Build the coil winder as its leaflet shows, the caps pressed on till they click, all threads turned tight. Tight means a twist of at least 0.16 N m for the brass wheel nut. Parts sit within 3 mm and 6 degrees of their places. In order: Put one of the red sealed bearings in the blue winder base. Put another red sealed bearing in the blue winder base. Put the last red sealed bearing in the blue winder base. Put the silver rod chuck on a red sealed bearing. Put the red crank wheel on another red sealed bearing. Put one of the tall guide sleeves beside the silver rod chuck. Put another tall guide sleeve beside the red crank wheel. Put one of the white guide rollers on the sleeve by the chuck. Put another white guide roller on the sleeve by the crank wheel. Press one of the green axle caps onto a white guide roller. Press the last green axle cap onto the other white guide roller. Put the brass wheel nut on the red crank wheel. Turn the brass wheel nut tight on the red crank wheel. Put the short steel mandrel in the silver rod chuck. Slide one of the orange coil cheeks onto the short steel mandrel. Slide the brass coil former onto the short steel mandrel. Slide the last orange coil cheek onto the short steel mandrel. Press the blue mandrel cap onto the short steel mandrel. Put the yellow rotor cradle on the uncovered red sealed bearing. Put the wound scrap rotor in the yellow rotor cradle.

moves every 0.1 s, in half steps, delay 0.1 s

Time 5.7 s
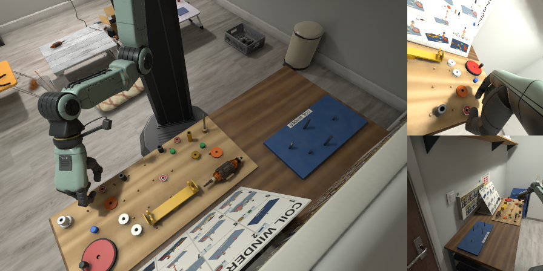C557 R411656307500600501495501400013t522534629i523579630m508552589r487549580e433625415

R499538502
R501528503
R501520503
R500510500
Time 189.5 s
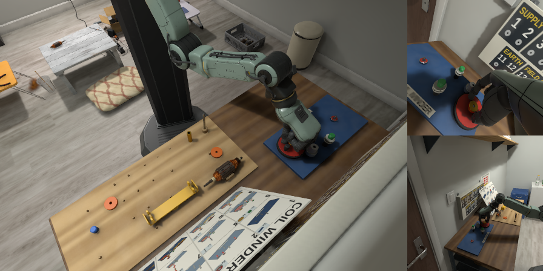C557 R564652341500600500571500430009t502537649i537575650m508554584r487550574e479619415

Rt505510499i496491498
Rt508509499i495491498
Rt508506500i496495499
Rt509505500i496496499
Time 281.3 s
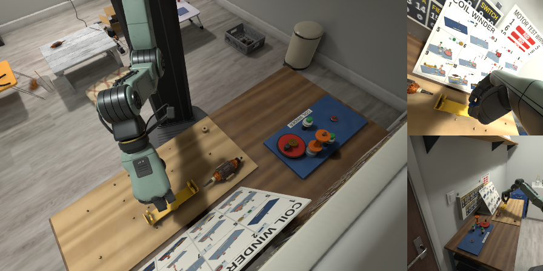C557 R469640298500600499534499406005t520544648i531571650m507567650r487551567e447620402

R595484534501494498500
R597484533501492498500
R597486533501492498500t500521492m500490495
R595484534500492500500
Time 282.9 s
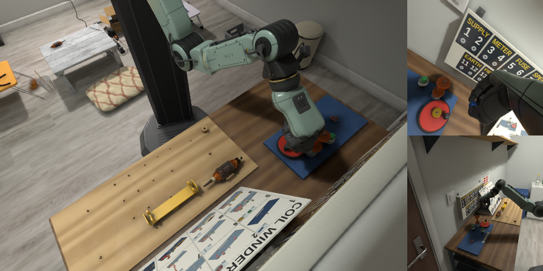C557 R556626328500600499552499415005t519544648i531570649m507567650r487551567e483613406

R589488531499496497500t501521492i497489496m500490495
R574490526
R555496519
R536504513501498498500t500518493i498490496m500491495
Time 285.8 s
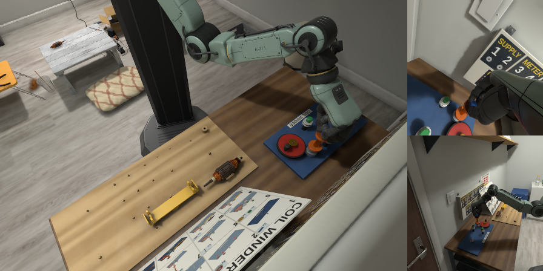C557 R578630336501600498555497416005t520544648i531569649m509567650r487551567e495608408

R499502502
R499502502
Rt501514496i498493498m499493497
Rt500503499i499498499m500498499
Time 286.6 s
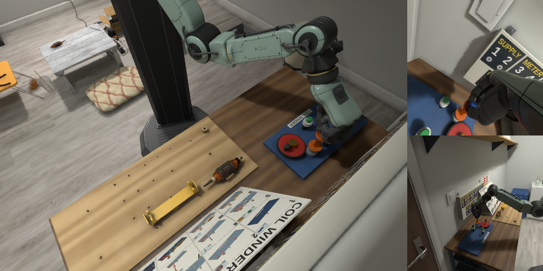C557 R578631336501600498555497416009t519542648i532571650m509569650r487551567e495608408

Rt500497500i500504500m500504500
Rt500492500i500508500m500511500r500498504
Rt500488500i499511500m500515499r500497507
Rt500488500i499511500m500513499r500498509
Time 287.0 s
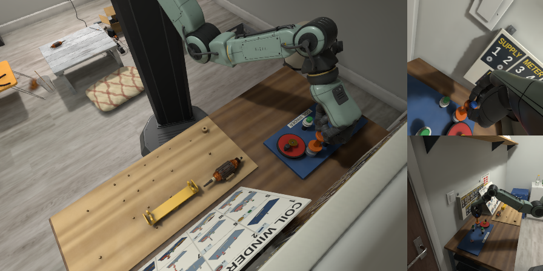C557 R578631336501600498555498416021t519536648i532578650m509577650r487550570e495608408

Rt500491500i499508500m500508500r500499507
Ri500503501m500503501r500500505
hold
hold
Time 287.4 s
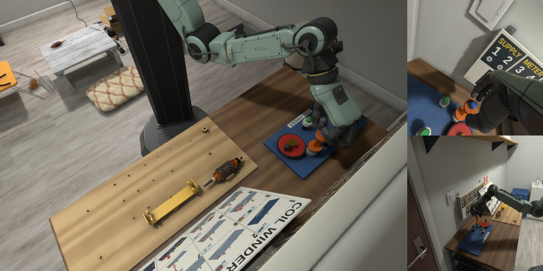C557 R578631336501600498555498416042t519526648i531587650m509587650r487548579e495608408

R500494500
R499482502
R492470498
R471466491
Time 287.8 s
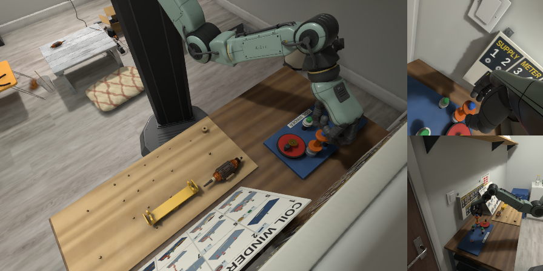C557 R578628336501600498555497416042t519525648i531586651m509587650r487548579e495607408

R448472480
R421488470
R404504464502498501500
R399514461
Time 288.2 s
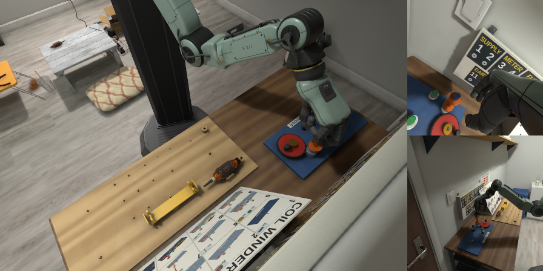C557 R565624331501600497555497416042t519525648i531586651m509587650r487548579e490609406

R399520461
R400522464502498501500
R400520464
R401520462
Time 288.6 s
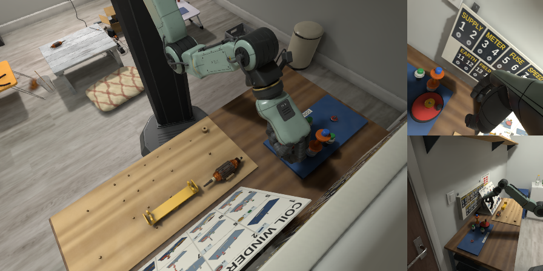C557 R545627324501600498556498417042t519525648i531586651m509587650r487548579e477615405

R401520462501498503500
R400522464
R401520462
R399520461
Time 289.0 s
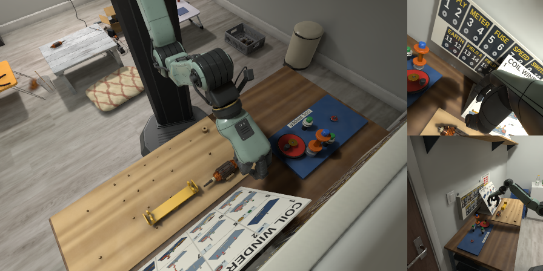C557 R519632314501600499557499418042t519525648i531586651m509587650r487548579e466618404

R398520463502498501500
R400520464
R401520462
R401522462
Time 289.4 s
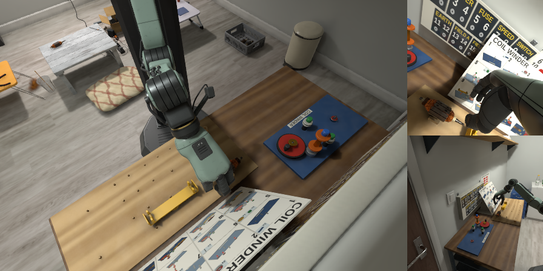C557 R497637306500600500558499419042t519525648i531586651m509587650r487548579e456619402

R403520463499498502500
R410520466
R423522470
R443522480502500501500
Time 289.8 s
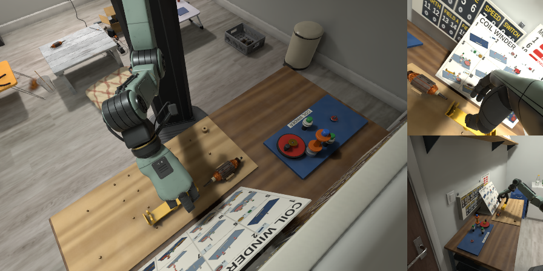C557 R476642298500600499559499419042t519525648i531586651m509587650r487548579e448618399

R464516487
R483508494
R496502498
hold
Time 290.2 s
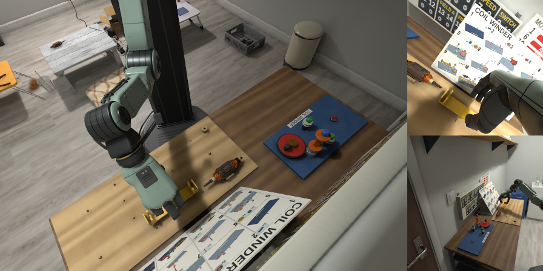C557 R469645296500600500559500420042t519525648i531586651m509587650r487548579e445617397

hold
R500524500
R498550499
R496554498498498499500
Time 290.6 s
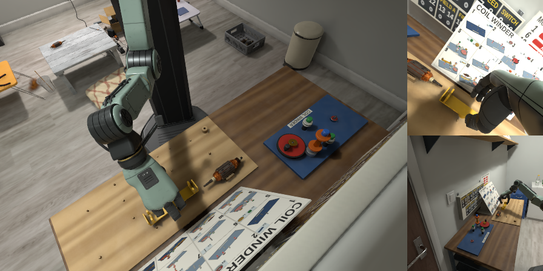C557 R469649296500600500559501420042t519525648i531586651m509587650r487548579e445618398

R496544498
R498532499
R500522500
R500512500
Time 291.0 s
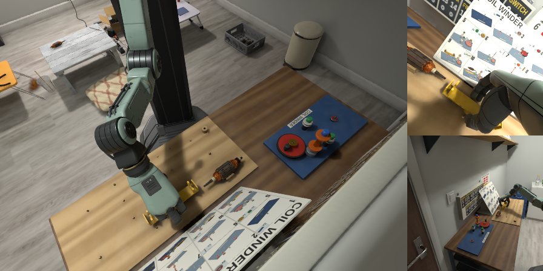C557 R468658295500600500560500420042t519525648i531586651m509587650r487548579e444619400

hold
hold
R504498502
R505498503
R505500503
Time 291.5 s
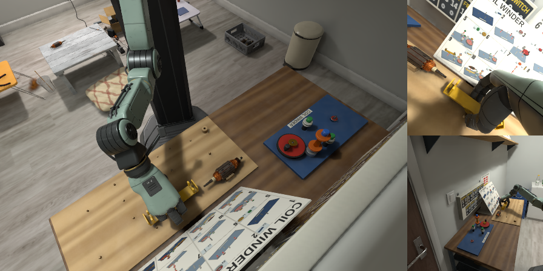C557 R468658295500600500560500420042t519525648i531586651m509587650r487548579e444619401

R502500501
hold
hold
Rt500501501i500496500m500498500
Rt500504501i500493500m500494500
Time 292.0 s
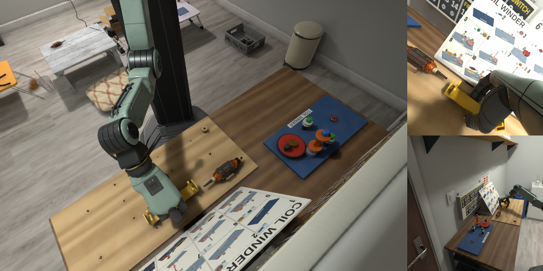C557 R469658295500600500560500420042t519525648i531586651m509587650r487548579e445619401

Ri500493499
Rt500506500i500492500m500494500
Rt500506500i500494500m500494500
Rt500501500i500499500m500494500
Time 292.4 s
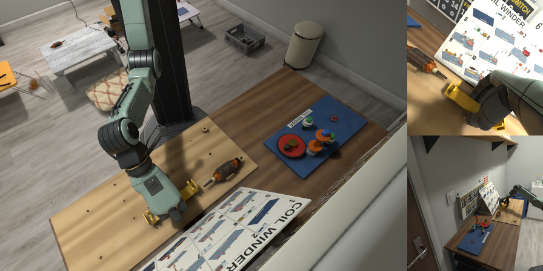C557 R469658295500600500560500420031t519529649i531579650m509581650r487548579e444619401

Rt500503499i499496499m500499499
Rt501510497i499493498m499497498r500500499
Rt502518495i499490497m499494497r500500496
Rt502522495i499488497m499491497
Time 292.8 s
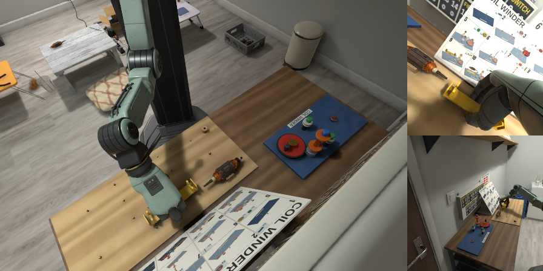C557 R469658295500600500560500420029t519529649i531577651m509578650r487548579e444619401

R500498500t502521495r500500496
R502482501r500500497
R505466504r500500497
R521456517r500501497
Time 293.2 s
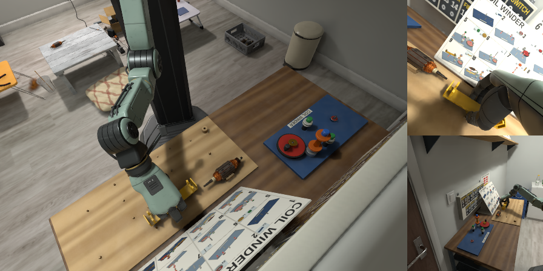C557 R469657295500600499560499420026t519531649i532576651m508578650r487548574e445619401

R542452533
R563460550r500501497
R577472561
R582482565t503521495r500501497
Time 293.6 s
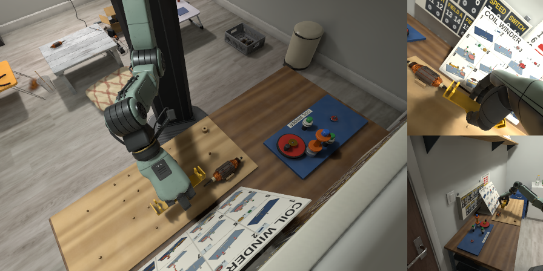C557 R478647302500600499560499420026t519531649i532576651m508578650r487550571e448621404

R582486565
R583488563
R586486562r500501499
R588486562
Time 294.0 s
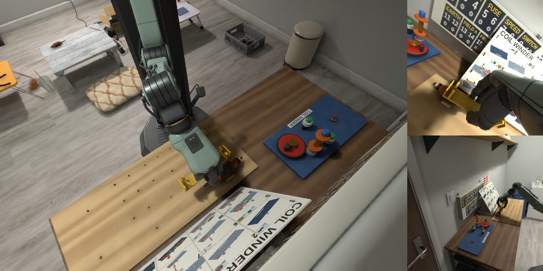C557 R496644317500600499560499420026t519531649i532576651m508578650r487550568e453624413

R587488559
R588488557
R590488553
R591486552
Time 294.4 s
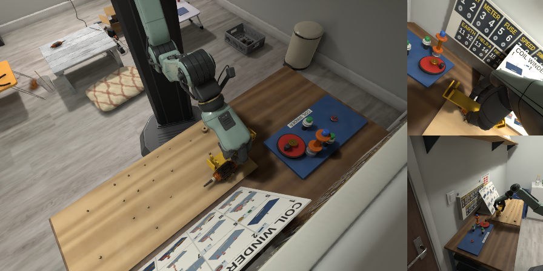C557 R516641330500600499560500420026t519531649i532576651m508578650r487551567e459625418

R593486551
R593488551
R592488548
R594486544
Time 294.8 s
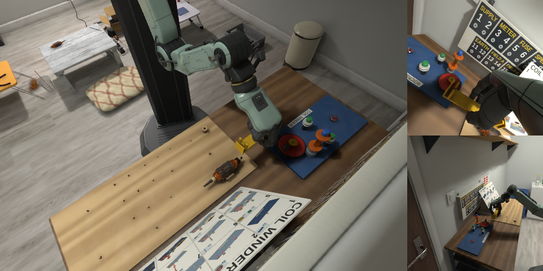C557 R537638342500600499560500420026t519531649i532576651m508578650r487551567e467624420

R596486545i497488496
R597486543
R598488542
R597488537
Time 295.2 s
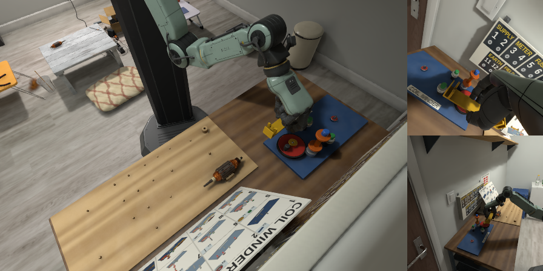C557 R558635352500600500560500420026t519531649i531576651m508578650r487551567e478621420

R598486535
R598486535
R598488535
R599496534
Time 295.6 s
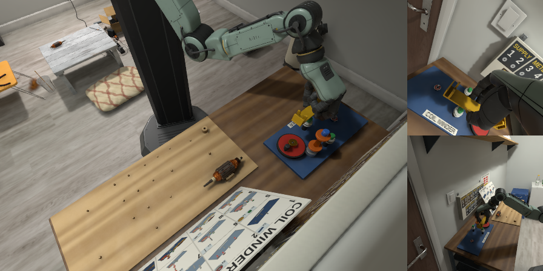C557 R581633360499600500560500420026t519531649i530576651m508577650r487551567e492614420

R596508530
R585532527
R569556522
R542564513
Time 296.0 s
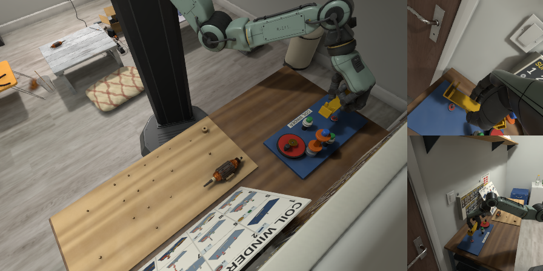C557 R602635367499600500560500420026t519531649i530576651m508577650r487551567e506605421

R519556507
R504544500
R498532499
R498518499
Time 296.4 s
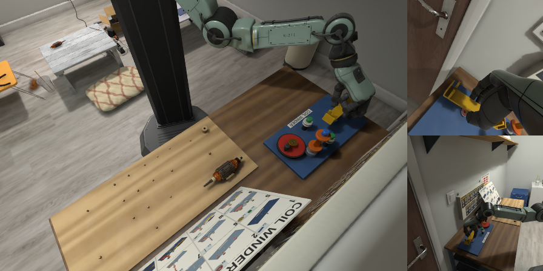C557 R609648369499600500560500420026t519531649i530576651m508577650r487551567e508603422

hold
hold
hold
hold
hold
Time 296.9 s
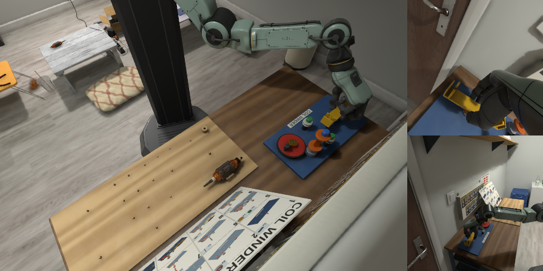C557 R609650369500600500560500420026t519531649i530576651m508577650r487551567e507604422

R498498499
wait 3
R501500498500502500500
R502504496500506500500
R503506499500506500500
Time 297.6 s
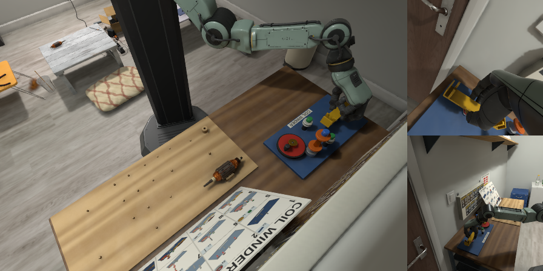C557 R608650368500600500559500419026t519531649i530576651m508577650r487551567e507604422

R500508500
R500510500
R498510499
R498508499
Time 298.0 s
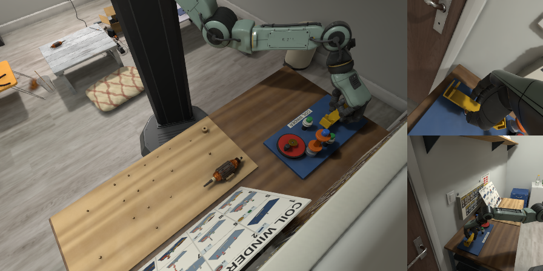C557 R609652368500600500557500418026t519531649i530576651m508577650r487551567e508604422

R498508499
R500508500
R500508500
R500506500
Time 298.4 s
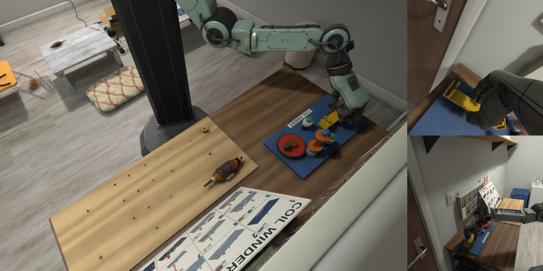C557 R609654368500600500557500418026t519531649i530576651m508577650r487551567e508604422

hold
hold
Rt502516496i499491497m500494498
Rt500505499i500497499m500498499
Rt500499500i500501500m500501500
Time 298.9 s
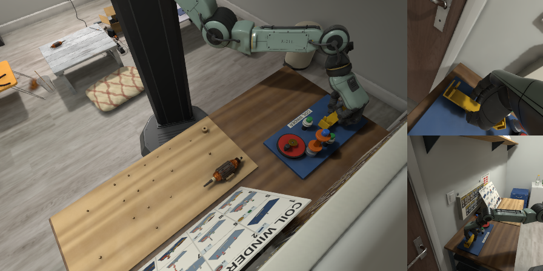C557 R609655368500600500557500418026t519531649i530576650m508577650r487551567e508604422

hold
Ri500501500m500501500
Rt500499500m500501500
Rt500497500i500503500m500503500
Rt501494500i500508500m500506500r500499504
Ri500509500m500507500r500498506
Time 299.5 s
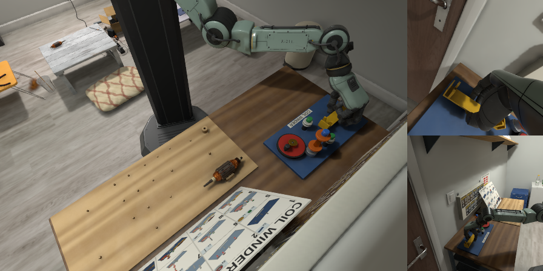C557 R609655368500600500557500418032t519528649i531579651m508580650r487551567e508604422

Rt501499500r500499507
Ri500502500m500502500r500499507
Rr500499506
Rr500499504
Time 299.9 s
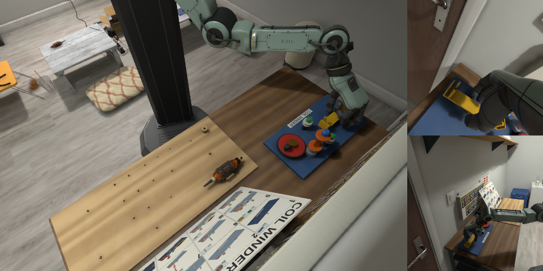C557 R609655368500600500557500418043t520524649i531587651m508587650r487549575e508604422

R500492500
R500484500r500500501
R500476500
R498476499
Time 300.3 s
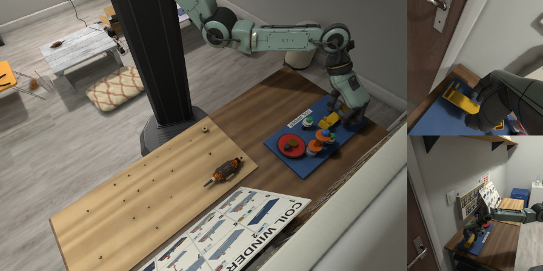C557 R609653368500600500557500418043t520525649i531587651m508587650r487548579e508604422

R498484499
hold
hold
hold
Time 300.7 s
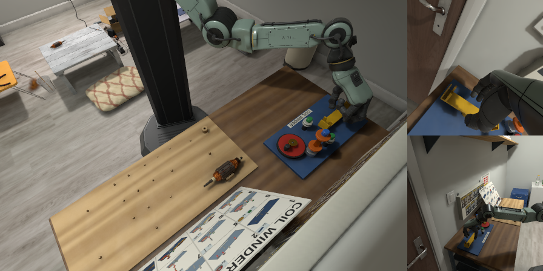C557 R609650368500600500557500418043t520525649i531587651m508587650r487549579e508604422

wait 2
Rt499497501i499505501m500495497
Rt499485502i496518502m499480484
Rt500472500i495530500m499469464
Rt501469498i492525498m500473454
Rt501477497i493518496m501487463
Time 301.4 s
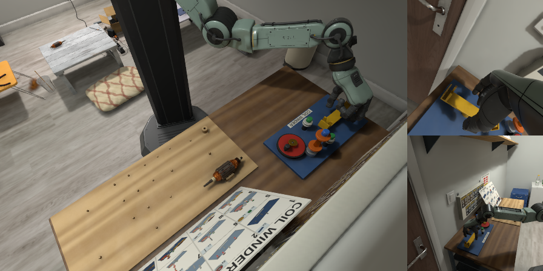C557 R609650368500600500557500418057t519510651i527607653m507564631r487549579e508603422

Ri495509497
Rm500499493
Rm500501495
R500496500t500506501i500498500
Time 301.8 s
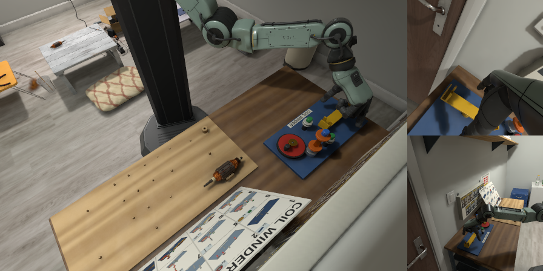C557 R609650368500600500557500418081t520487647i520625649m508551594r487549579e508603422

R494476499t500510501i500495501
R482456496t500512501i500492501
R454450489t499511500i499491501
R428454484t499511500i499490500
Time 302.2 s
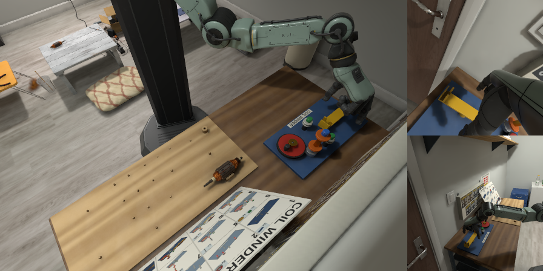C557 R607645368500600499557499418070t520497649i520619649m508553590r487549580e507604422

R412472481t500510499i500490500
R403488476t500510495i500490500
R401498475501498503500t501510488i500490496
R401502475t502511483i500490490
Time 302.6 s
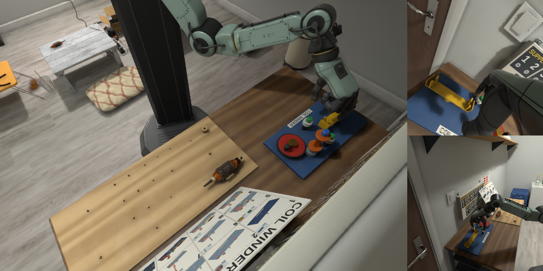C557 R589638364501600499557499418049t520511647i519606650m508553590r487549580e495613422

R403504472t501505489i502491485
R402506469t501505492i502491485
R403506465502498501500t501506496i500500504m500500499
R405504462t501511496i500496507m500500497r500500497
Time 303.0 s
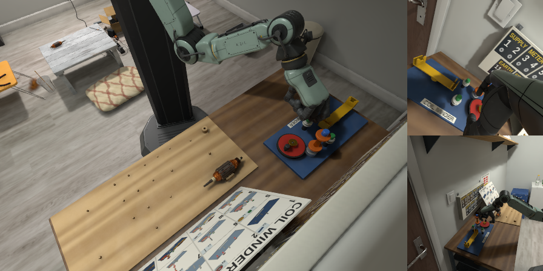C557 R567638358501600499558499419031t522521631i521591634m508553590r487549580e481620423

R407504458t500501499i501498495m501500500r500500501
R409504455i501499492m500500501r500500501
R412504452i501502492
R415504446501498503500t500499500i500501500
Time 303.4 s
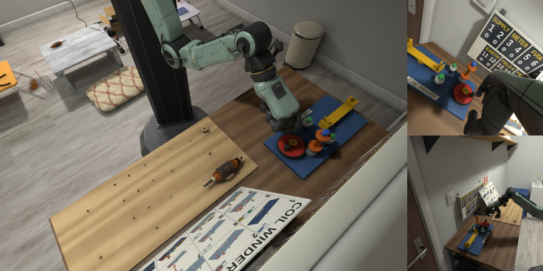C557 R546639349501600500559499419025t522527628i522588633m508553589r487549580e470624422

R417504441t500506499i500495500m500500497r500500498
R421504438t500499500i500499499m501500500r500499500
R423506437t501500500i500500499m500500501r500499500
R426510436t500497501i500501499r500500501
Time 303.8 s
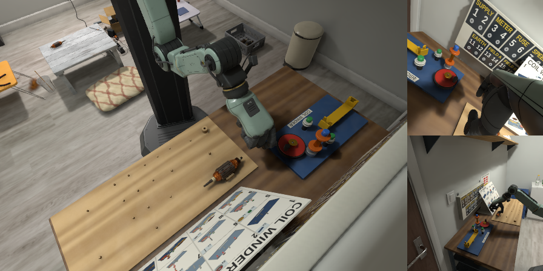C557 R527640336500600500560500420022t522528628i522587632m508553588r487548579e463625419

R433516440
R444520449
R461526466t500499500
R478526481
